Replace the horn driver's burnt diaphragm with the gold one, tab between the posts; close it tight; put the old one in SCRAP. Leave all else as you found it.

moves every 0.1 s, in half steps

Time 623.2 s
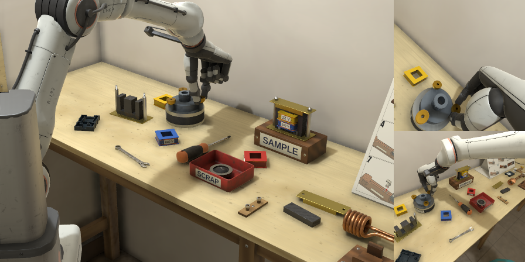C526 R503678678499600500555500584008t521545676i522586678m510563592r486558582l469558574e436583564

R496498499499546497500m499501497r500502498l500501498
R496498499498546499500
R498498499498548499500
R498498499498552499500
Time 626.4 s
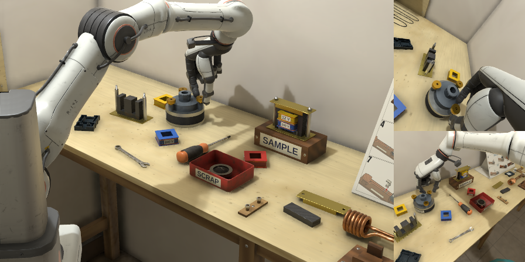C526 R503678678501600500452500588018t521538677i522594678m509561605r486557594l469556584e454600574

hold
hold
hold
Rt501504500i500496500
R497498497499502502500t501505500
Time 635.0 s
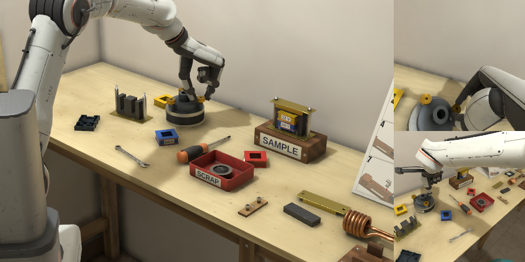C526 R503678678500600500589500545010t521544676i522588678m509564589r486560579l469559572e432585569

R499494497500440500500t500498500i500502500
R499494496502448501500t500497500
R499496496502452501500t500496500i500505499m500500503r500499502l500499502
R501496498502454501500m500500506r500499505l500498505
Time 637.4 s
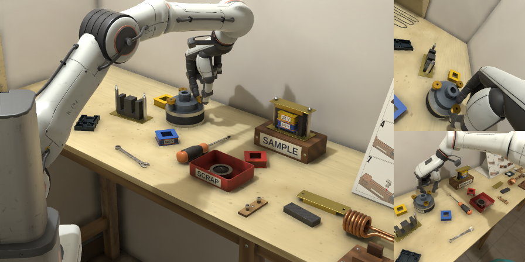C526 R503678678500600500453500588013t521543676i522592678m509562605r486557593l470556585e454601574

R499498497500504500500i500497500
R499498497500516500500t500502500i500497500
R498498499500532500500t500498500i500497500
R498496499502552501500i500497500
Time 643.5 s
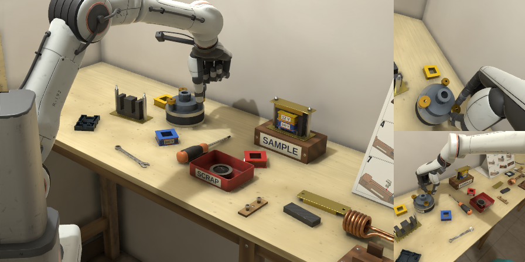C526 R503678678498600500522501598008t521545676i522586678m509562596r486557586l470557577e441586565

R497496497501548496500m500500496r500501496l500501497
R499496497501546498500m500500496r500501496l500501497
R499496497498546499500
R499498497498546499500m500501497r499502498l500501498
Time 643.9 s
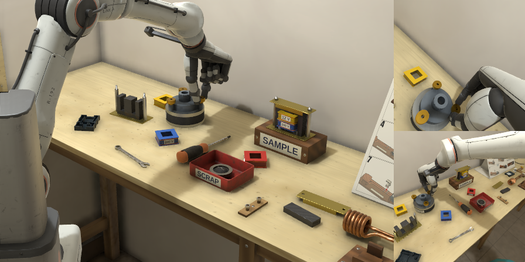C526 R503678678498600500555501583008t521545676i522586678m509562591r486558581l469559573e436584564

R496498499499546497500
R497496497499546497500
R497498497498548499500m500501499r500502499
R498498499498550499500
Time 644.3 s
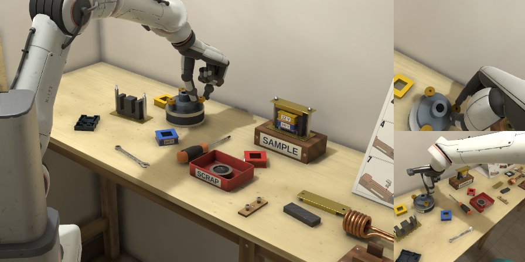C526 R503678678499600501581501559008t521545676i522587678m509564589r486560580l469559572e432584566

R498498499499550497500
R498498499499540497500
R499496497498528499500
hold
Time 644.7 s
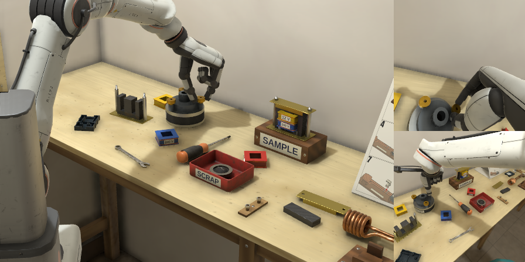C526 R503678678499600501595500533009t521545676i522586678m509564589r486561579l469559572e431586571

hold
hold
R498498499500492500500t501506499i501493498
R498498499501482498500t500501500i500499500
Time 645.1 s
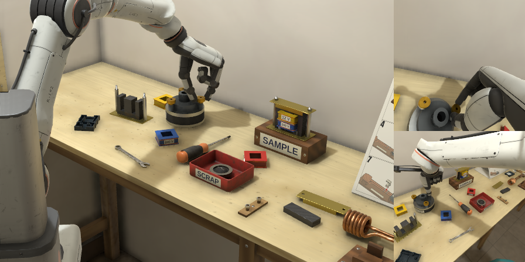C526 R503678678500600500594500534009t521545676i522587678m509564589r486561579l469559572e431586571

R497496497500462500500t500499500i500501500
R497496497500444500500t500499500i500502500
R499496497500442500500t500498500i500501500
R501494498502448501500t500497500i500501500
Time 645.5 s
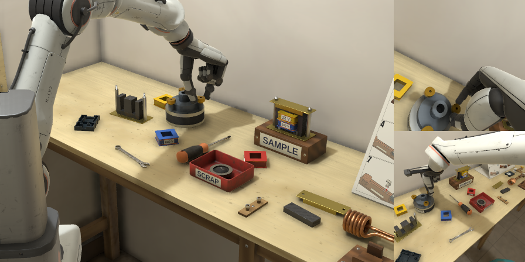C526 R503678678500600499576501565012t521543676i522590679m509564589r486561579l469559572e433584566

R501494498502452501500t500495500i500505499m500498504r500498503l501498503
R501496498502454501500t500497500m500499506r500499505l500498504
R501496498504454501500t500498500m499499511r500495507l501497508
R501498498504454501500i499501500m499499509r500498508
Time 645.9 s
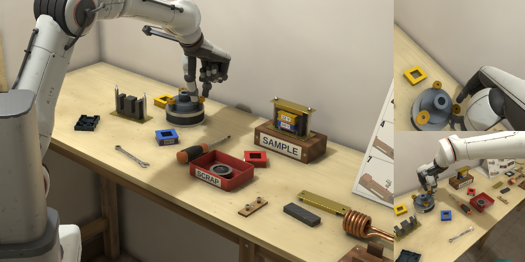C526 R503677678500600499549501587018t521539676i522595678m509563595r486559584l469557576e436584564

R501498496502454501500m500501506r500500506
R499498496501454503500m500500503r500501505l500500502
R498496499501450503500m500500503l500500503
R498498499502444501500i500499500m500500503r500500503
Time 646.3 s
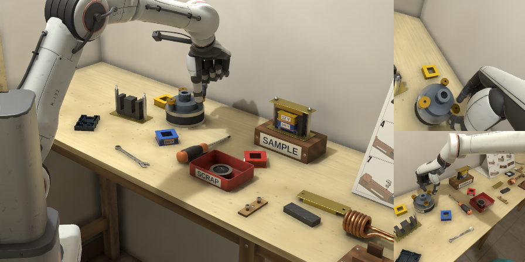C526 R503677678501600499514501599018t521539676i521595678m509562602r486558592l469556582e441586565

R498498499501440503500m500500503r500499502l501500503
R499498497499438502500
R501500498499438502500i500499500
R499502497501448503500
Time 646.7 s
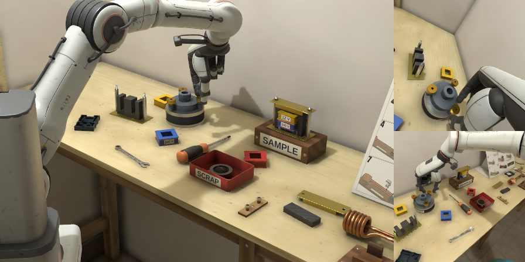C526 R503677678501600500469501595018t521539676i521595678m509562605r486557594l470555584e450595571

R499502497499464502500
R499500497499482502500
R497500497499494504500
hold
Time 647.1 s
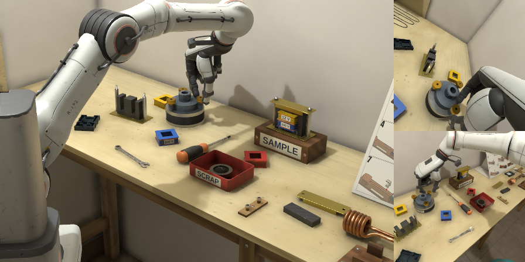C526 R503678678500600500452500588018t521539676i521595678m509562605r486557594l470556584e454601574

R499498497
R499496497500500500500
Rt500501500i500499500
Rt500504500i500495500
R498496499
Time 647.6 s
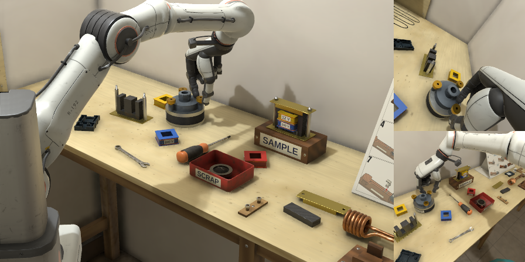C526 R503678678500600500452500588016t521540676i522594678m509562605r486557594l470556584e455601575

Rt500504500i500495500
R499498497500502500500t500503500i500495500
R499498497t500503500i500495500
R499496497501504498500t500499500i500495500
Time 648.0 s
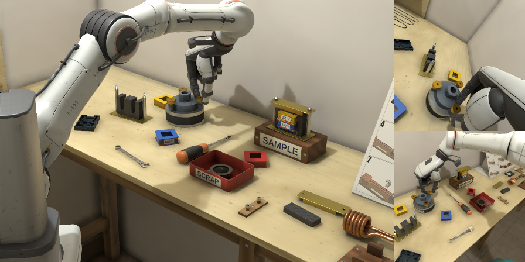C526 R503678678499600500453500588010t521544677i522588678m509562605r486557594l470556584e455601575

R499496497501514498500t501503499i501496499
R499498497500528500500t501508498i501492497m500500496r500501496l500501497
R499498497502548501500t501513497i502489496r500500496l501500496
R499496497502566501500m500500495r500500496l501501496
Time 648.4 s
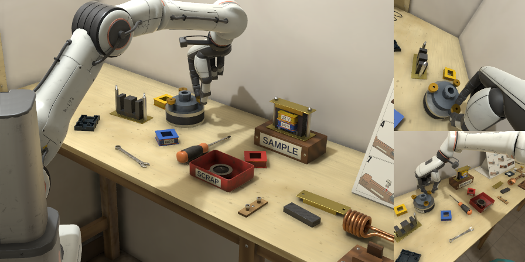C526 R503678678499600500473500596008t521545676i522586678m509562602r486557591l470556582e450595571

R499496496501570498500i502489497m500500495r499500496l501501496
R499496497501562498500r499500496
R499496497501556498500t502511497m500500496r500501496l500500497
R497496497501552498500m500500496r500501496l500501497
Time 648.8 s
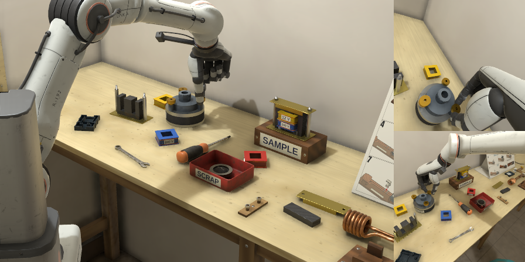C526 R503678678498600500521501598008t520546676i523587678m509562597r486557586l470557578e441586565

R497496497501548498500
R498496499501546498500m500500496r500501496l500501497
R498496499499546497500t503511497m500500496l500501497
R496498499499546497500
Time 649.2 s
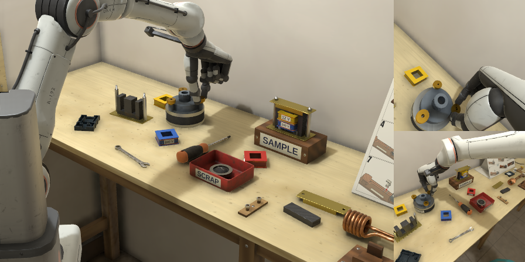C526 R503678678498600500554501584008t521546676i523587678m510562592r486558582l469558574e436584564

R496498499499546497500m500501497r499502498l500501498
R498496499499546497500
R498498499498546499500
R498498499498550499500m500501500r500502499
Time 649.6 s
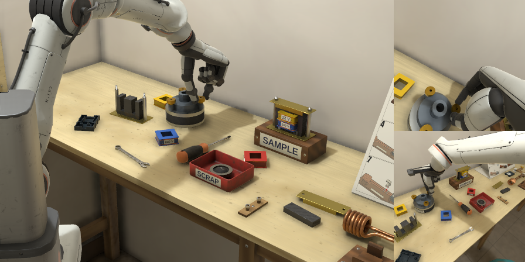C526 R503678678499600500580501560008t521546676i523587678m510563589r486560580l469559572e433584566

R498498499499550497500
R498498499499542497500
R498496499498530499500
hold
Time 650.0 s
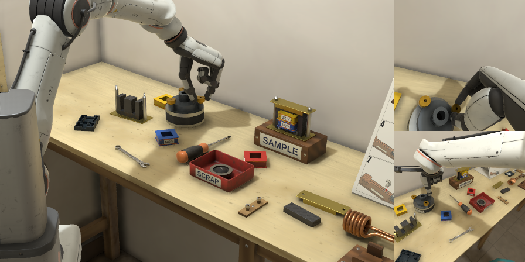C526 R503678678499600501594500533009t521546676i523587678m510564589r486561579l469559572e431586571

R498498499499504497500
hold
R498496499500500500500
hold
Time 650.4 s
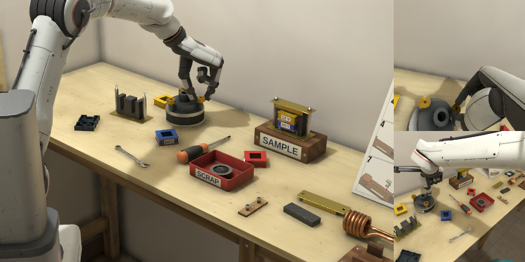C526 R503678678500600500595500531009t521546676i523587678m510564589r486561579l469559572e431586571

Rt504511497
R498498499500498500500t503507498i501492498
R499498497500490500500t500502500i500498500
R501496498500478500500t500499500i500501500
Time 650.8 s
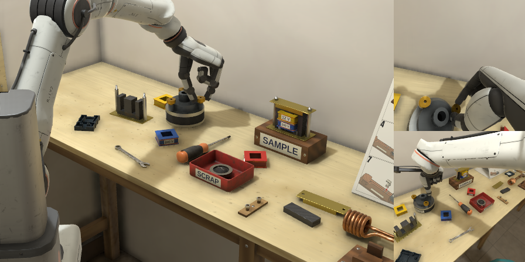C526 R503678678500600500594500535009t521545676i522587678m510564589r486561579l469559572e431586571

R499496497500458500500t500499500i500501500
R499496497500442500500t500498500i500502500
R499494496502442501500t500498500i500502500
R501494496504450501500t500495500i500505499m500500503r500499502l500499502
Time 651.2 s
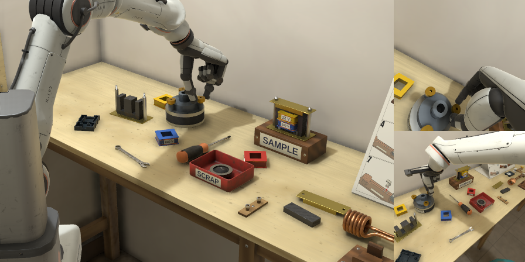C526 R503677678500600499575501566013t521543676i522590679m510564589r486561579l469559572e433584566

R501496496502452501500t500496500i499504499m500498509r500495505l501496504
R501496498502454501500i499503500m499499506r500499507l500498506
R501496498502456501500m499499509r500499505l501499504
R501498498502456501500t501500500m499499508r499502506l501499508
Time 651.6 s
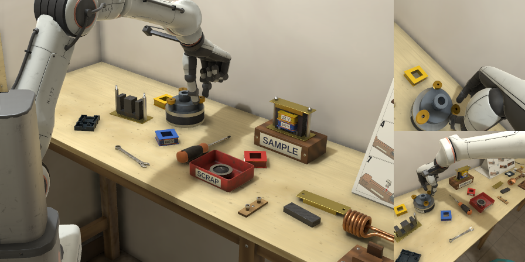C526 R503677678501600499547501588018t521539676i522595678m509562597r486559586l469557578e436584564

R501498498502454501500r499501505
R501500496501452503500m500500503r500500503l501499505
R499496497501450503500m500501502r500499502
R499498497501444503500r500499502
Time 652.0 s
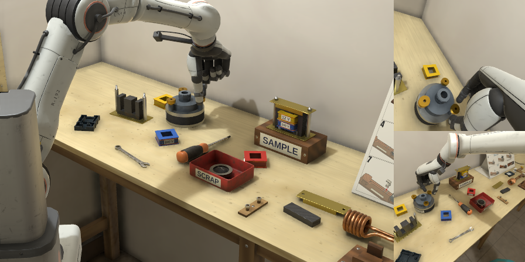C526 R503677678501600499513501599018t521539676i522595678m509561604r486559591l470555584e442587565

R498498499501438503500r500499502l500500501
R499500497501436503500m500500501
R499500497499438502500r500499501
R499500497499452502500r500499501
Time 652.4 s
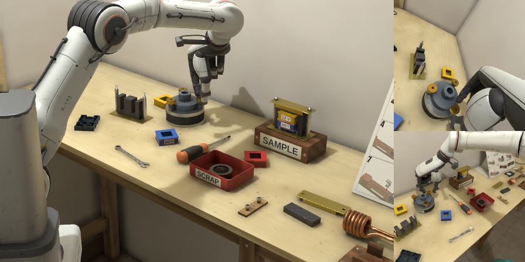C526 R503677678501600500466500594018t521539676i522595678m509562605r486558593l469555585e451596571

R499502497499468502500
R497500497499484502500
R497500497
R499498497499500502500
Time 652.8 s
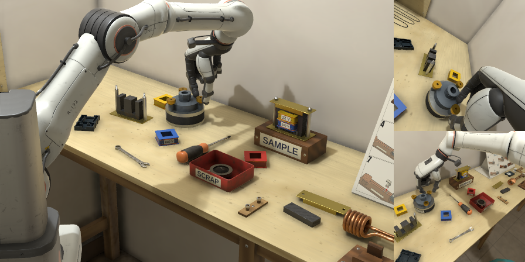C526 R503678678501600500452500588018t521539676i522595678m509562605r486557594l469555585e454600575

hold
hold
Rt500502500i500496499
Rt500504501i500494500
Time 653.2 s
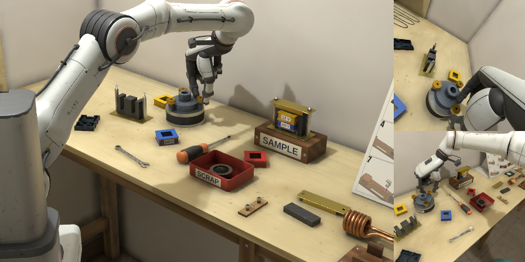C526 R503678678500600500452500588016t521540676i522593678m509562605r486557594l469555585e455601575

R499498497500502500500t500504500
Rt500504500i500496500
Rt500505500i501494500
R497496497500504500500
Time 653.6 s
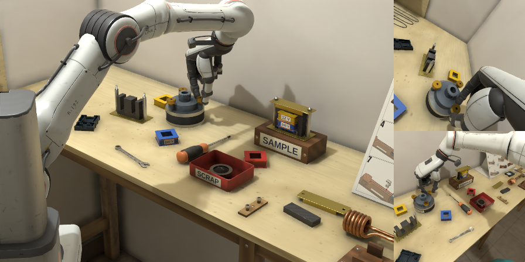C526 R503678678500600500454500589009t522544677i522588679m509562605r486557594l469555585e455601575

R497496497500518500500t500501499i500497499
R499498497502534501500t500506497i500493497m500500498r500500498l501501498
R499498497502552501500t501511496i501489496m500499495r500500496l501501496
R499496496500568500500t502513497i501489497r500500496
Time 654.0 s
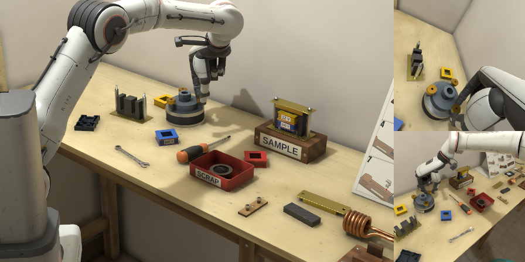C526 R503678678498600500483500599008t520545676i522587678m509562602r486557591l470556582e450594570

R499494497501568498500i502489497m500500495r500500496l501501496
R499494497501560496500t503511498m500500495r500500496l501501496
R499496497501556498500r500501496
R499496497501550498500t502511497m500500496r500501496l500501497
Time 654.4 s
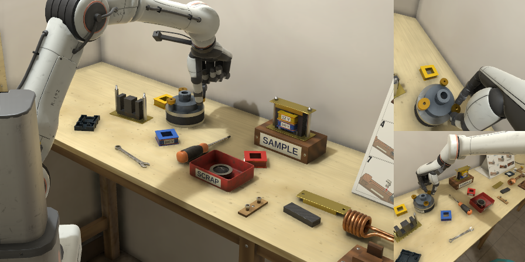C526 R503678678498600500528501596007t521546676i523587678m509562597r486558586l470557578e441586565

R499496497501546498500m500500496r500501496l500501497
R497496497499546497500
R496496499499546497500m500500496r500501496l500501497
R498496499499546497500
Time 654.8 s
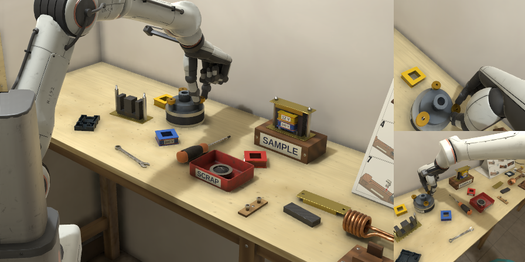C526 R503678678499600500559501581007t521546676i523587678m509562592r486559581l469559574e435584564

R498496499499546497500t503510497m500501497r499502498l500501498
R498496499499546497500
R498496499499548497500m500502498r499502499
R498498499498552499500
